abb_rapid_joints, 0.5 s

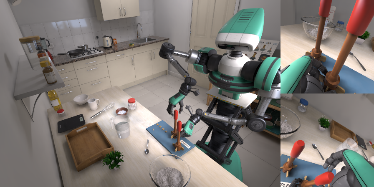R joints 121 39 -122 125 64 -77 113, 444 -115 227, -2 3 -100, 92 -38 -3, 39, tips 15 20 124, 24 73 125, 6 74 125, -10 41 66, -22 39 59. L joints 17 7 -65 93 -41 -67 136, 437 -114 37, 51 -56 -65, -74 -67 -1, 20, tips 16 -23 124, 17 -72 125, 6 -45 63, -10 -43 56, -22 -41 51. Torso joints 292. Base. Camera 1086 430 855, -49 -72 -49, -79 60 -8
T_ROB_R: MoveAbsJ [121.3,39.2,-121.9,125.2,63.7,-76.6,112.8], vmax, fine, tool0;
T_ROB_R: g_MoveTo 38.8;
T_ROB_R: Set_thumb [14.6,19.6,124.5];
T_ROB_R: Set_index [24.1,73.0,124.9];
T_ROB_R: Set_middle [6.2,73.7,125.2];
T_ROB_R: Set_ring [-10.2,40.6,65.9];
T_ROB_R: Set_little [-21.6,39.4,59.4];
T_ROB_L: MoveAbsJ [17.0,6.8,-65.4,92.7,-41.1,-67.2,135.7], vmax, fine, tool0;
T_ROB_L: g_MoveTo 20.3;
T_ROB_L: Set_thumb [15.9,-22.9,124.0];
T_ROB_L: Set_index [16.7,-71.8,125.0];
T_ROB_L: Set_middle [6.3,-44.6,63.0];
T_ROB_L: Set_ring [-10.0,-43.1,55.7];
T_ROB_L: Set_little [-21.8,-41.5,50.6];
Set_torso [291.9];
Set_base [0.0,0.0,0.0];

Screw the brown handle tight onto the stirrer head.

T_ROB_R: MoveAbsJ [126.0,55.8,-130.2,124.6,74.6,-37.0,40.3], vmax, fine, tool0;
T_ROB_R: g_MoveTo 39.1;
T_ROB_R: Set_thumb [14.6,19.7,124.5];
T_ROB_R: Set_index [24.0,73.1,124.9];
T_ROB_R: Set_middle [6.2,74.3,125.2];
T_ROB_R: Set_ring [-10.4,40.8,65.2];
T_ROB_R: Set_little [-21.7,39.7,59.3];
T_ROB_L: MoveAbsJ [17.0,6.7,-65.5,92.4,-41.2,-67.1,135.8], vmax, fine, tool0;
T_ROB_L: g_MoveTo 4.9;
T_ROB_L: Set_thumb [18.1,-62.9,108.1];
T_ROB_L: Set_index [21.5,-30.1,105.1];
T_ROB_L: Set_middle [6.3,-44.6,62.9];
T_ROB_L: Set_ring [-10.1,-43.4,55.6];
T_ROB_L: Set_little [-21.4,-41.5,50.6];
